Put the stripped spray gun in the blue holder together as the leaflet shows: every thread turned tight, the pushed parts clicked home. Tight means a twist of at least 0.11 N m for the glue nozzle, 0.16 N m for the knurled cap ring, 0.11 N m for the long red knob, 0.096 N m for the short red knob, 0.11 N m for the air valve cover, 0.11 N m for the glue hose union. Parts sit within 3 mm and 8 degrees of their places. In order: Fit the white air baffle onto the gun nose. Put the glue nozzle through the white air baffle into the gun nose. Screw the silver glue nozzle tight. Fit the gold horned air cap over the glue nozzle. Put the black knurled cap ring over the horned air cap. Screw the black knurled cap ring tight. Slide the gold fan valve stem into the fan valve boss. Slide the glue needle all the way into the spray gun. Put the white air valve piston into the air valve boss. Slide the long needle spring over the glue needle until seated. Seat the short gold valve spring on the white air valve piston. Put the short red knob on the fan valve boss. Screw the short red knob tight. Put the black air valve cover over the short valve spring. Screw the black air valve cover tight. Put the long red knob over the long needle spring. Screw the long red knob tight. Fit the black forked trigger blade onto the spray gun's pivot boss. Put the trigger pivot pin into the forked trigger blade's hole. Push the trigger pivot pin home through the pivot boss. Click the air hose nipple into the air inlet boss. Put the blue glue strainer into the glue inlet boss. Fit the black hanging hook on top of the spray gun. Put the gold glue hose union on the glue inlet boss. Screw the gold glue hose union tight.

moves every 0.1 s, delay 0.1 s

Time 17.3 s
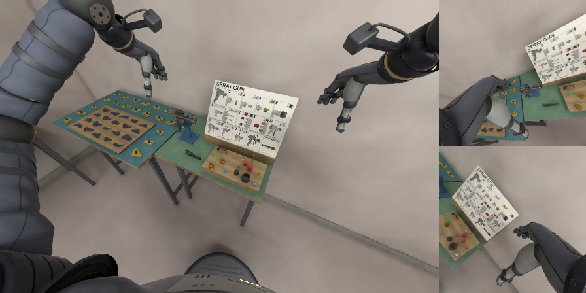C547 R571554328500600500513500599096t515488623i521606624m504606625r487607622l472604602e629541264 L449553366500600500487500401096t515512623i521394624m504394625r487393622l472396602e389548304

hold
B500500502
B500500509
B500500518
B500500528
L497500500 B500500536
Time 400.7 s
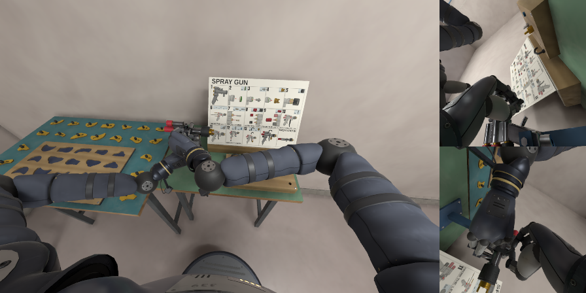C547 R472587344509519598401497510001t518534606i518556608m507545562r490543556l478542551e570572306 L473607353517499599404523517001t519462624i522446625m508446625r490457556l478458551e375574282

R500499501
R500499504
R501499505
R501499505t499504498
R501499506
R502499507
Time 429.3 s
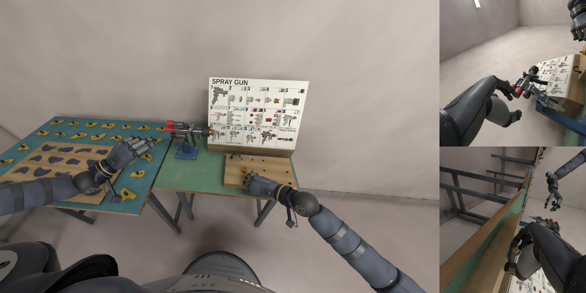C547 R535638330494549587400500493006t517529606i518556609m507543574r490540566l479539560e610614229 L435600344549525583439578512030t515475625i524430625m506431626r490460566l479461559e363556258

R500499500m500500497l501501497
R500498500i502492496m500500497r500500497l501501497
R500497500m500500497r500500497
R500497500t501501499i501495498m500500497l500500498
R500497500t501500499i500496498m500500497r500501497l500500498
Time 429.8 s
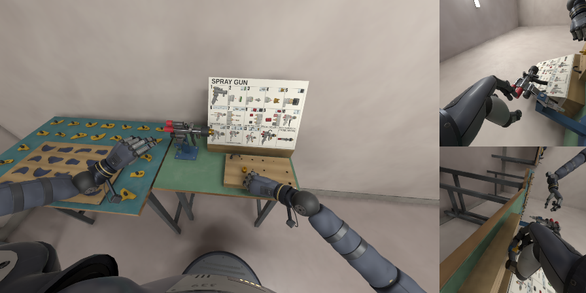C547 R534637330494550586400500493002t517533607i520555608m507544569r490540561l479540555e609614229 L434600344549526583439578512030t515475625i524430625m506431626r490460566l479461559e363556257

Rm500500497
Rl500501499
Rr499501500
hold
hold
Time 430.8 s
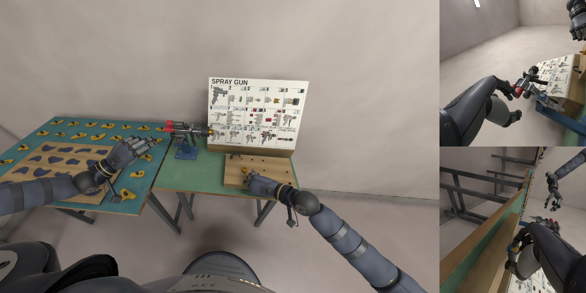C547 R535637330494550586400500493003t518532606i519556609m507544567r490542559l478541553e609614229 L434600344549526583439578512030t515475625i524430625m506431626r490460566l479460559e363556257

Rt500496500i500503499
Rt500495502i500504500
R500501500t500496500i499508500m500500504r500499503l500500502
Rt500500499i499507500m500500506r500498503
Rt500502499m499500506r500498504l501498503
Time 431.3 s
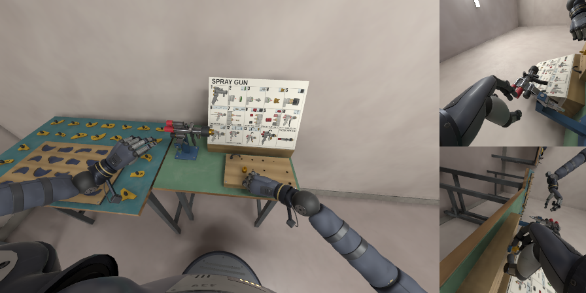C547 R534637330494550586400500493011t518526607i518561608m507543567r490541559l478541554e609614229 L434600344549526583439578512030t515475625i524430625m506431626r490460566l479460559e363556257

Rm499500504r500499503l501498503
Rm500500503
R501501499500500504500m500500502r500500502l500500502
R501502499499500508500l500500502
R502503500499500508500r500501502
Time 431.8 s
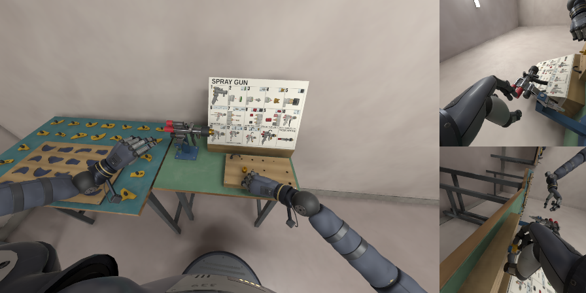C547 R534637330493550586400498493012t518528606i518566608m506543574r490539564l479539558e610614229 L434600344549526583439578512030t515475625i524430625m506431626r490460566l479460559e363556257

R501503500499500507500
R501503500
R500503500500500501500
R500503500
Rt503499501
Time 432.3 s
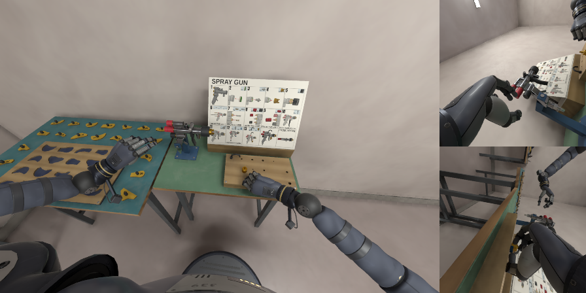C547 R535638330488550586401488493011t515529606i518566608m506543574r490540566l478539560e613611229 L434600344549525583439578512030t515475625i524430625m506431626r490460566l479460559e363556258

hold
Rt503503501i500496500
Rt502504501i500495500
Ri500495500
R499503501i500495500
Rt503502500i501495500
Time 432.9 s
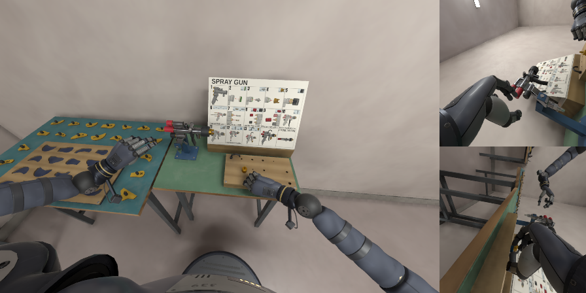C547 R535638330488550586401488493006t515532606i518561608m506543574r490540566l478539560e613611229 L434600344549526583439578512030t515475625i524430625m506431626r490460566l479460559e362556258

Rt503502501i501495500
Rt502499500i500499499
Rt502501499i500497498m500500499r500500499l501500499
Rt503504498i501495497m500500497r500500497l501500497
Rt503505498i501494497
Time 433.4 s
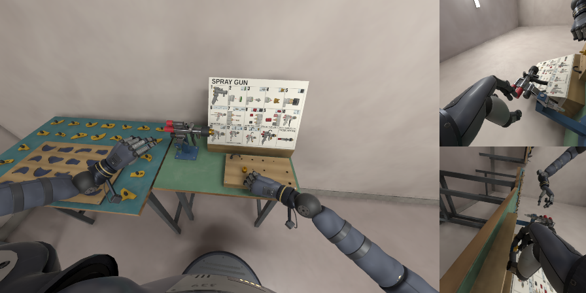C547 R535638330488549586401488493003t515533606i518558608m506543573r490540565l479539558e613611230 L434600344549526583439578512030t515475625i524430625m506431626r490460566l479460559e363556257

Rm500500497r500500497l501500497
Rt502505498i501493497m500500497r500500497l501500497
Rm500500497
Rm500500497r500500497l500500498
Rm500500497r500501497l500500498
hold
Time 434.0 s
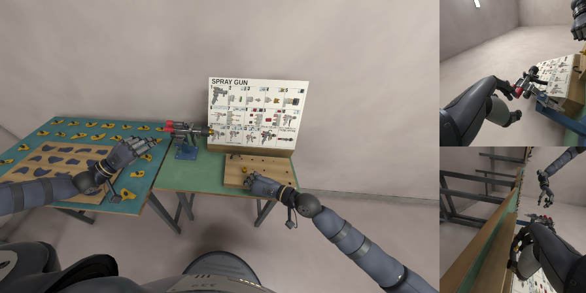C547 R535638330488549586401488493002t516534606i518558608m506543568r490540560l479539554e613611230 L434600344549526583439578512030t515475625i524430625m506431626r490460566l479460559e363556258

Rm500500497r500501497l500501498
hold
hold
R500501499m500501498r500501499l500501499
R500499499
R499498500
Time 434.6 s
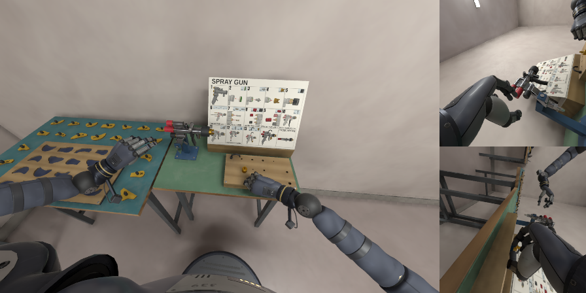C547 R535638330488550586401488493002t516534606i518558608m506544563r490541557l478541551e613611229 L434600344549526583439578512030t515475625i524430625m506431626r490460566l479460559e363556257

R499497500t501504498i501494497m500501500r499501499l500501500e497503498
R500496500t501502499i501496498r499501500
R500497500t500501499i500497499m500500502r500501501l500500501
Rm500499503r500500502l501499502
hold
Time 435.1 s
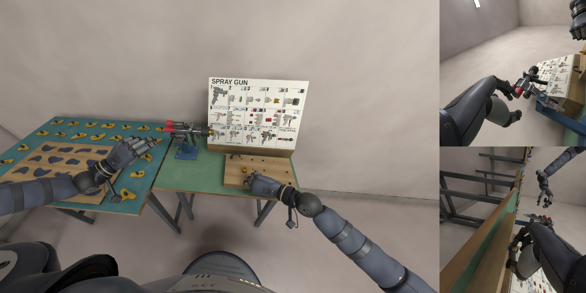C547 R535637330488550586401488493003t517534606i518558608m506545564r490543557l478541551e613611229 L434600344549526583439578512030t515475625i524430625m506431626r490460566l479460559e363556257

Rr500499502
hold
hold
R500499500
R500498500
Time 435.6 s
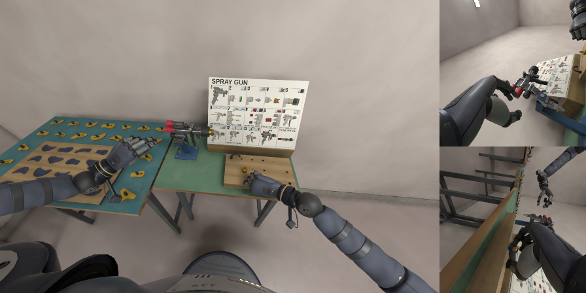C547 R535636330488550586401488493002t517534606i518558609m506544566r490542559l479541553e613611229 L434600344549526583439578512030t515475625i524430625m506431626r490460566l479460559e363556257

R500497500
R500497500
R500497500
hold
R500499500
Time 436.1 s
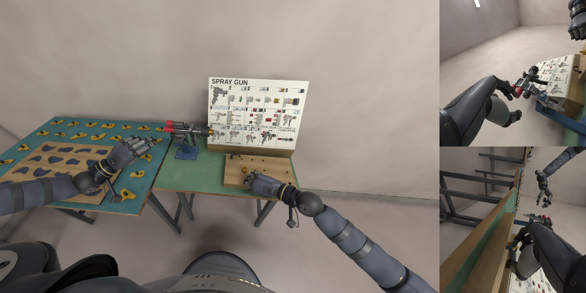C547 R535635330488550586401488493002t517534606i518558609m506544566r490542559l479541553e613611229 L434600344549526583439578512030t515475625i524430625m506431626r490460566l479460559e363556257

R500499500
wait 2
R500491500500500501500
R498482499499500504500
R491476494498500512500
R483473488496499520500
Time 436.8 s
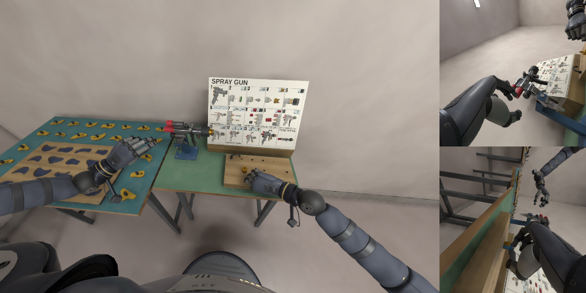C547 R534631329487550586401486493002t517534606i518558609m506544566r490542559l479541553e613611229 L434600344549526583439578512030t515475625i524430625m506431626r490460566l479460559e363556257

R475474484495500525500i501496497m500500501l500500501e496504493
R469476483494501526500e486514491
R466480485493501526500t499502499i501495497e480518491
R466483488493502526500t500501499i501497499
R467486492493503526500t501502500i500498500
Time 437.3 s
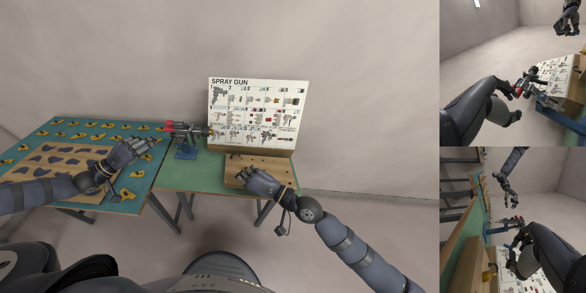C547 R520618322465547581417444497000t517534606i519556607m506544566r490542559l478541554e609615226 L434600344549526583439578512030t515475625i524430625m506431626r490460566l479460559e363556257

R469488495492502525500t501502499i500498500
R473490499492502522500t501504501i500497501m500500508r500499507l501498506e500500524
R485495501495502513500t500504501i500497501e507495523
Re505497510
R500499499500500501500t500504500
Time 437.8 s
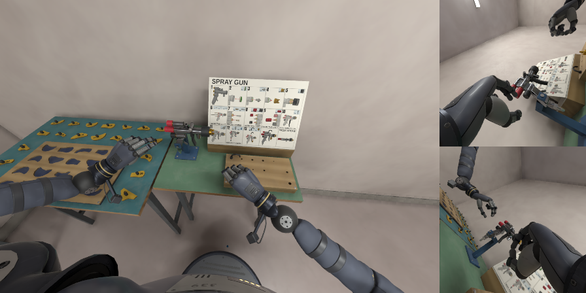C547 R505612319451541577446416510000t518538606i519552608m506543573r490540565l479539558e604619231 L434601344549526583439578512030t515475625i524430625m506431626r490460566l479460559e363556257

R500499499t500504500
R500500500500499500500t501502499i501497499m500500499r500500499l500501499
Ri501496498m500500497r500500497l500501498
Rl500500497
Rm500500497r500500497l500500497
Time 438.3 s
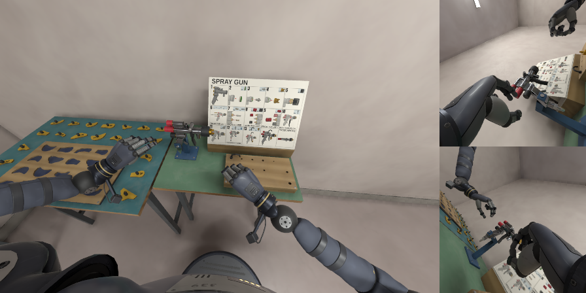C547 R505612319450540577447416510000t518540607i520551608m506544573r490541565l479539559e605617233 L434600344549526583439578512030t515475625i524430625m506431626r490460566l479460559e363556257

Rm500500497r500500497
R511503502501503498500t500501499i500499499m500500498r500500498
R533509508502508494500t500495500i499506500m500500501r500500501l501500501
R549512512503512490500t499488500i498515500m500499503l500500502 L508501494496499496500
R556512513505514489500t499487500i498517500m500499504r500500502l500500504e523479482 L525504481486497487500
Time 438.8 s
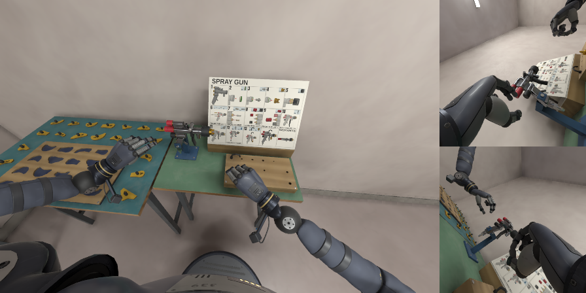C547 R511614321456541580444418512000t518539606i519552608m506544570r490540562l479539556e609615230 L435600344549526583439578512030t515475625i524430625m506431626r490460566l479460559e363556257

R557511511505514489500t499489501m500500502r500500502l500500502e524476485 L536507470479496481500
R557510511505514488500t500495500m500501502r500500502l500500502e521476485 L538510464476497481500
R557509511504514488500r500500502e518477486 L536512462476498482500
R557507511504514488500 L533513460478499484500
R557507511505514489500 L529514458483501487500
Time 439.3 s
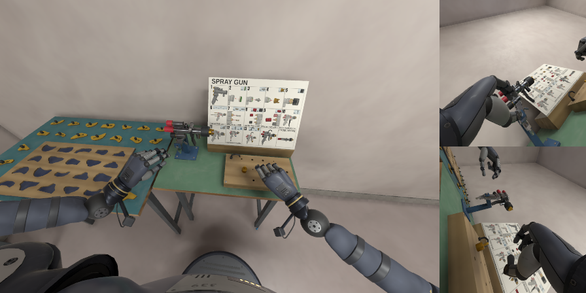C547 R543619328487540591432430521017t517525607i517569608m506544574r490540565l478539560e621602222 L451605328555539574465591478030t515475625i524430625m506431626r490460566l479460559e363558258

R557507511505514490500 L525514456491504489500
R557508510504515492500 L519513458501507491500
R557510510503515493500 L512511464511511493500
R556513510503515494500e504493497 L506509474514510495500
R555517508502516497500 L503505487508506497500
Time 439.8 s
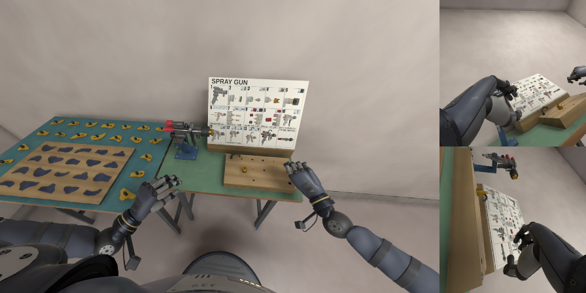C547 R576623334518533593428441535017t517525606i517569608m506544574r490540566l478539560e626593217 L464612305569534564480594472030t515475625i524430625m506431626r490460566l479461559e365568263

R553523506501516499500 L501501497
R551529504501516501500 L500500500501501500500
R546536501500516504500
R539543498499516507500
R531549495498515509500
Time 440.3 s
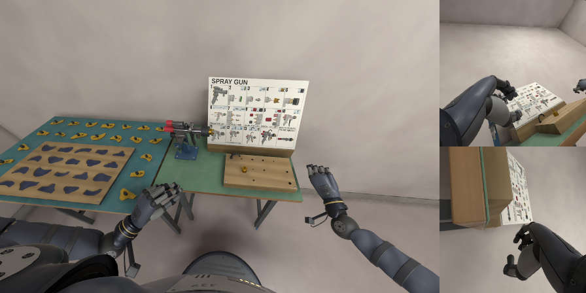C547 R606636336544531584440440553017t517525606i517569608m506544574r490540566l478539560e624597216 L465613301573527563482596480030t515475625i524430625m506431626r490460566l479460559e366571265

R521554492497514510500e478528504
R511557491497513511500e474529506
R500558491497512512500e470531507
R490558491497510513500e469530508
R482556492497508513500e468528510
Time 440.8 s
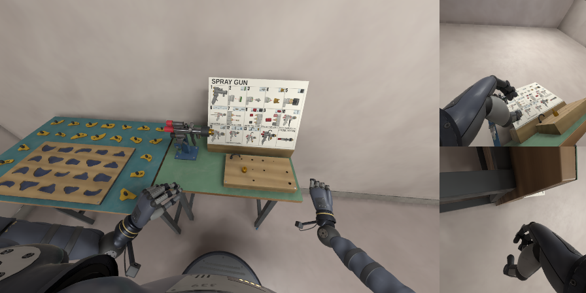C547 R616666331556544570468434568017t517525606i517569608m506544574r490540566l478539560e611612218 L465613301573527563482596480030t515475625i524430625m506431626r490460566l479460559e366571265

R481544494497506510500e473521508
R489521497498503505500e486510504
hold
hold
R500500500
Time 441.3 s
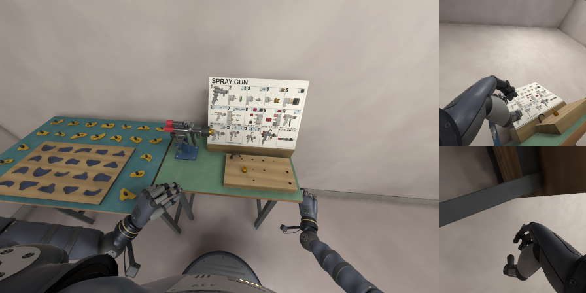C547 R610684328555554563484433572017t517525606i517569608m506544574r490540566l478539560e600621222 L465613301573527563482596480030t515475625i524430625m506431626r490460566l479461559e366570265

hold
R500500500
hold
R500503500 L500502500
R500506500e500506500 L500506500e500505502
R500509500e501510499 L500510500e500509501
R501512500e501513499 L500512500e499512500
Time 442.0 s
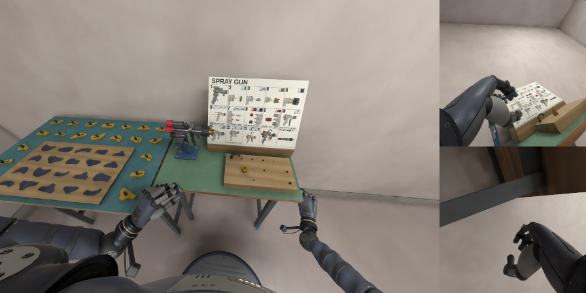C547 R610685329555555563484433572017t517525606i517569608m506544574r490540566l478539560e600621222 L465613301573527563482596480030t515475625i524430625m506431626r490460566l479461559e367571265

R500515500e500516499 L500515500e500515499
R500518500e500519500 L500518500e500518499
R500521500e500520500 L500521500e500520500
R500524500e499522502 L500523500e501522501
R500527500e497523503 L500526500e501524502
